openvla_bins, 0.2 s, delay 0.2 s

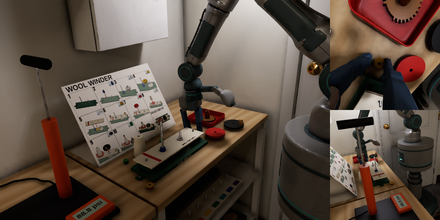R 137 81 1127, 16 94 31, 88 1 -47, 34. Base. Camera 517, -6 -93 -37

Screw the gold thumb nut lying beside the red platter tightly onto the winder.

127 128 128 128 128 128 97 128 128 128
